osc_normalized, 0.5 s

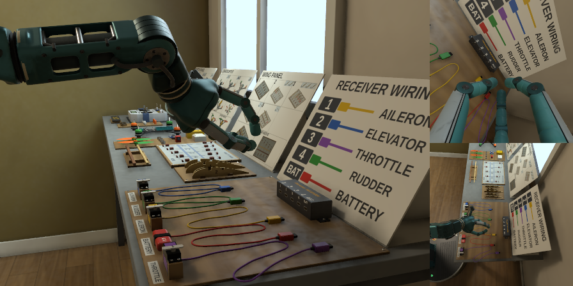R 520 11 165, 82 -11 -56, 16 -90 42, 16, tips 0 -17 153, 14 8 153, -14 8 153. Camera 176 -621 301, 40 90 -20, 91 -41 -1

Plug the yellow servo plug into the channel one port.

[-0.001, -0.001, -0.170, 0.000, 0.000, 0.000, 0.77, 0.000, 0.000, 0.000, 0.000, 0.000, 0.000, 0.000, 0.000, 0.000]
